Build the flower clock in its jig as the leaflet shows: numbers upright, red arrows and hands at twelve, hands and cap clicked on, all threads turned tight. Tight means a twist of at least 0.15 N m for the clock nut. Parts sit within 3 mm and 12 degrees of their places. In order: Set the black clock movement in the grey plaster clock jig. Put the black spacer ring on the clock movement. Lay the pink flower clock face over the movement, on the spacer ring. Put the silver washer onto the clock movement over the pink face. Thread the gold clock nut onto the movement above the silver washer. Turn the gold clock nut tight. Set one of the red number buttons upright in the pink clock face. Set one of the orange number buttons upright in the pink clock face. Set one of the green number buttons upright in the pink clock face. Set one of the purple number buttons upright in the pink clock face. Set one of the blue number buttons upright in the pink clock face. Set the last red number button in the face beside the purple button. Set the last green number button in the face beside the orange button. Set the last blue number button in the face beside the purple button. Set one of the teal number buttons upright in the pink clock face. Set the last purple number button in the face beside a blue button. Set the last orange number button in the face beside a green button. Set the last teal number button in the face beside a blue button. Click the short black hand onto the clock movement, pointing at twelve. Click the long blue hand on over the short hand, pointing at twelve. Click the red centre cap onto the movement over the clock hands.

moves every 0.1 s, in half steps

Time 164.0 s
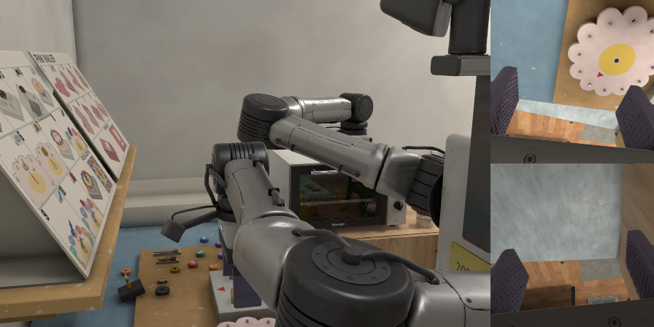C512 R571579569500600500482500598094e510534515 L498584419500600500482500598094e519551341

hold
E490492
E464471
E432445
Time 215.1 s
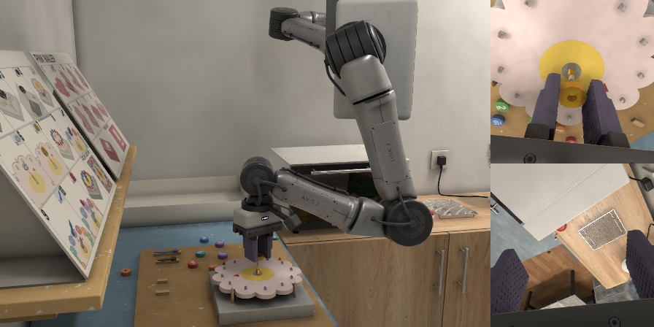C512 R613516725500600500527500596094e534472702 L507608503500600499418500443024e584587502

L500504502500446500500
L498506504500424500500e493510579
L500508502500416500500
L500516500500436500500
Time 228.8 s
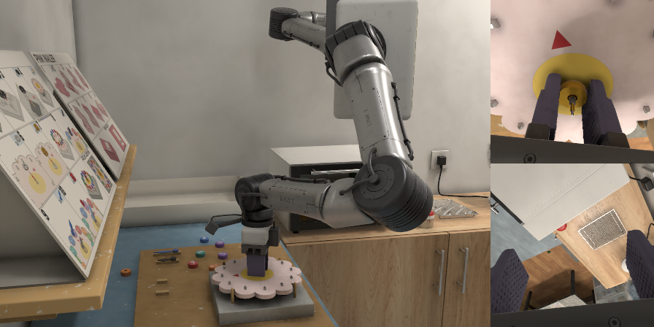C512 R613516725500600500527500596094e534472702 L506617503500600500531500595024e560555443

L498498500500616500500
L498498500500618500500
L498498500500618500500
L498498500500616500500
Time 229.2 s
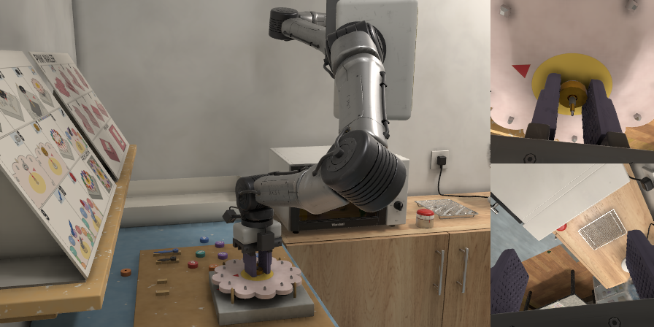C512 R613516725500600500527500596094e534472702 L506617503500600500588500547024e546544437

L498498502500616500500
L498498502500618500500e468476494
L498498502500618500500
L500498502502618500500
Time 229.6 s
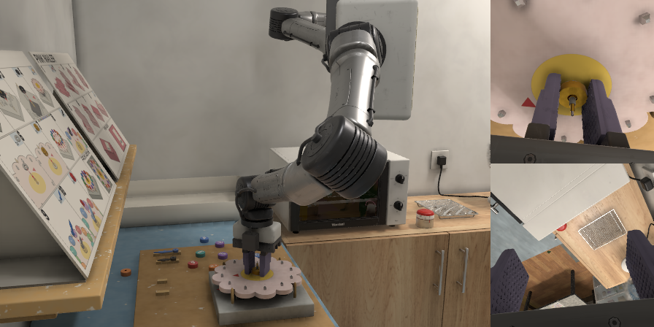C512 R613516725500600500527500596094e534472702 L506617503500600499592500461024e538538435

L500498502502616500500
L500498500500616500500
L500498500500618500500
L500498500500618500500
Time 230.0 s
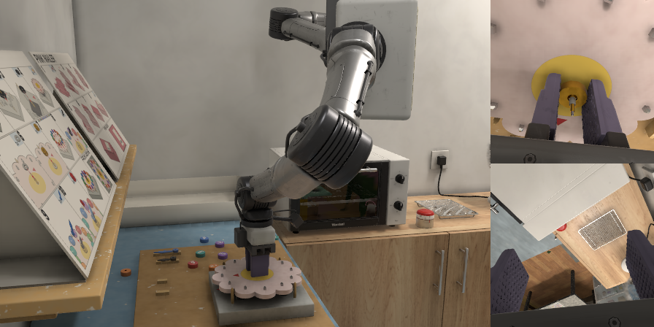C512 R613516725500600500527500596094e534472702 L506617503500600500518500402024e532534435

L500498500500616500500
L500498500500616500500
L502498500500616500500
L502498500500618500500
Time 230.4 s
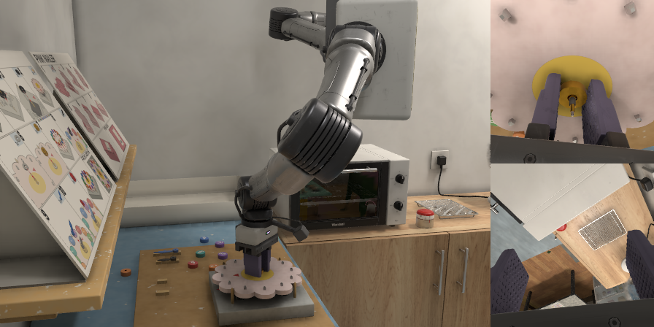C512 R613516725500600500527500596094e534472702 L506617503500600500436500423024e529531435

L500498500500610500510
L500498498500568500509
hold
hold
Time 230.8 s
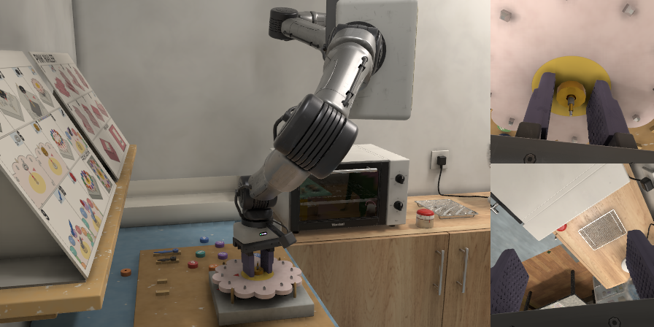C512 R613516725500600500527500596094e534471702 L506616503500600500410500456033e527530435

L500500502500500500500
hold
L500500500
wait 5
L500502500
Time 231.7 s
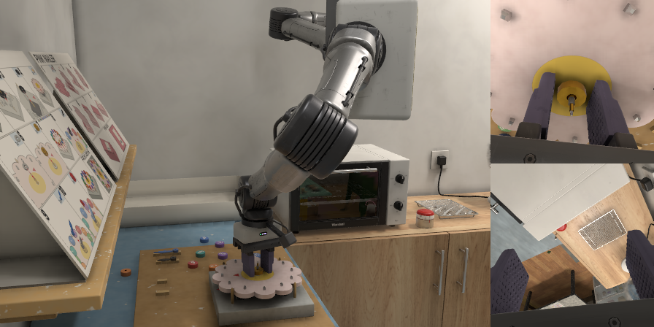C512 R613516725500600500527500596094e534472702 L506616503500600500410500456033e527530435

hold
hold
hold
L500500502500452500500
L500500502500404500500
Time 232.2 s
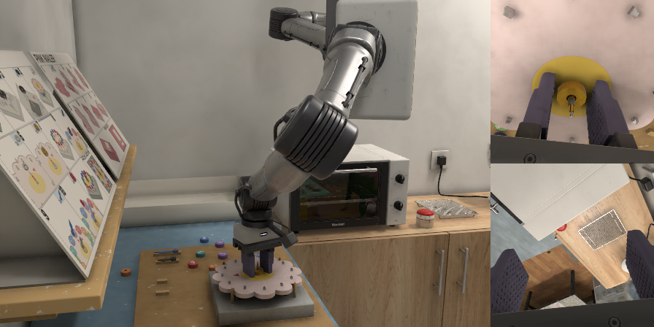C512 R613516725500600500527500596094e535472702 L506617503500600500417500444033e527531435

L502500500500386500500e518514499
L502500498500384500500
L502500500500384500500
L498500500500384500500
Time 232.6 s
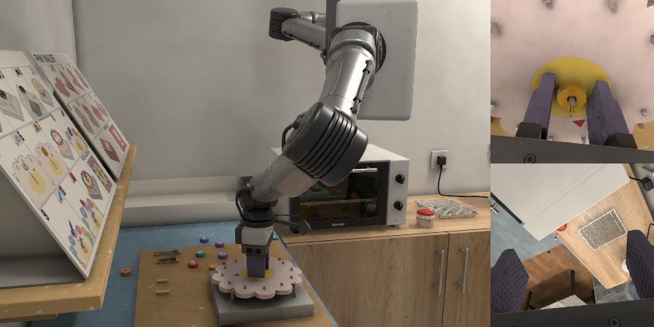C512 R613516725500600500527500596094e535472702 L507617503500600500489500401033e531533435

L498500500500384500500
L500500500500386500500
L502500500500386500500e526518502
L500500500500384500500
